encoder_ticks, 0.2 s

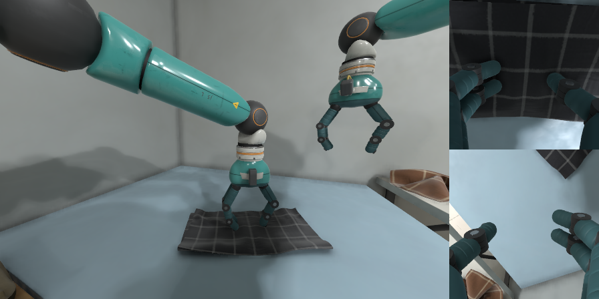R joints 115 82 -87 96 105 -87 -2, 515 -325 158, 0 -1 -100, 77 64 -1, 59, tips 0 -39 146, 12 38 147, -12 38 147. L joints 114 17 -96 65 -79 70 -24, 510 -92 -16, 0 -1 -100, -7 -100 1, 49, tips 0 34 145, 12 -33 146, -12 -33 146. Torso joints 424. Base. Head -5 8. Camera 194 -8 197, 99 -9 -14, -9 -100 0
3356,2985,1056,3140,3245,1053,2023,59,0,-39,146,12,38,147,-12,38,147,3342,2238,955,2790,1155,2848,1776,49,0,34,145,12,-33,146,-12,-33,146,424,0,0,2048,1991,2140

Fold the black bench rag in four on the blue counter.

3356,2985,1056,3140,3245,1053,2023,60,0,-40,146,12,38,147,-12,38,147,3337,2235,953,2786,1152,2844,1775,50,0,34,145,12,-33,147,-12,-33,146,424,0,0,2048,1992,2140
